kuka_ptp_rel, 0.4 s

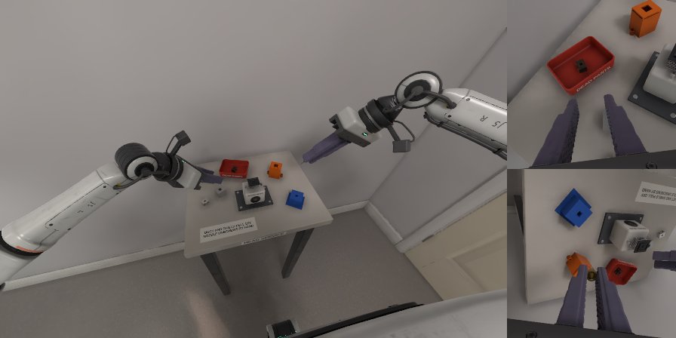R joints 73 74 -63 109 -77 68 -149, 488 -266 943, 32 48 -82, -9 87 48, 13. L joints 56 33 -60 100 -122 62 7, 567 25 847, 43 -51 -74, -77 -64 0, 36. Torso joints 296. Base. Camera 150 -18 1269, 70 -16 -70, -22 -98 0

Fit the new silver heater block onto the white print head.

R: PTP_REL {A1 -0.03, A2 0.00, A3 -0.01, A4 -0.08, A5 0.03, A6 -0.01, A7 -0.08}
R: GRIP(8.0)
L: PTP_REL {A1 -3.53, A2 11.53, A3 2.39, A4 7.08, A5 13.14, A6 -1.60, A7 -15.34}
